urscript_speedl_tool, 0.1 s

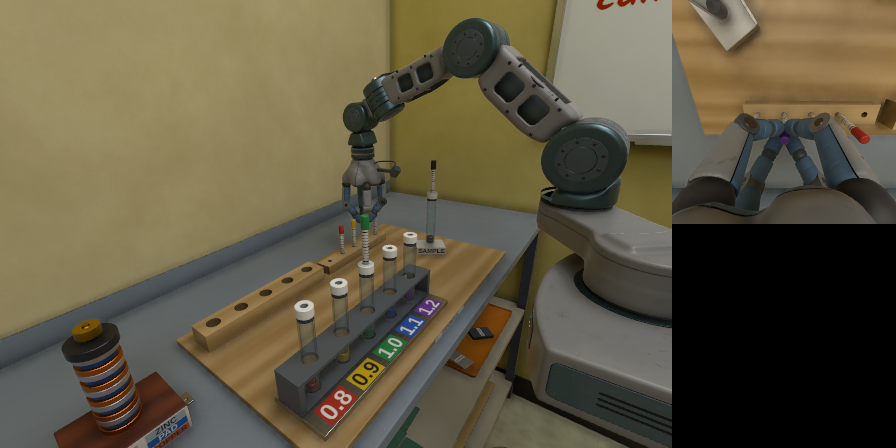R 60 320 868, 0 100 0, -100 0 -8, 7, tips 0 -12 157, 13 0 157, 0 14 157, -13 0 157. Base. Camera 424, -2 36 93, 100 6 0

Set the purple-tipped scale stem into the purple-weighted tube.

speedl(in_tool([0.000, -0.001, -0.066, 0.00, 0.00, 0.00]), a=5)
rq_move(255)
set_thumb([0.000, 0.000, 0.000])
set_index([0.000, 0.000, 0.000])
set_middle([0.000, 0.000, 0.000])
set_ring([0.000, 0.000, 0.000])
set_base([0.000, 0.000, 0.00])
